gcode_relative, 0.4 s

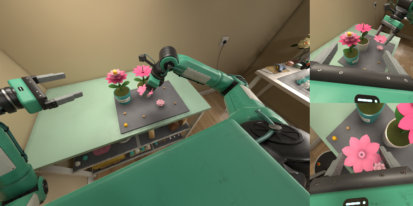R 506 -145 1007, 27 40 -87, 82 -58 -1, 83. L 499 139 1149, 45 -84 -29, -89 -43 -14, 110. Camera 123 -30 1400, 56 -25 -79, -40 -92 0

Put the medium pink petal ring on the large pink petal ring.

T1 G91 G1 X55.1 Y-13.7 Z67.3 A-0.5 B-0.1 C-10.3 S77.2
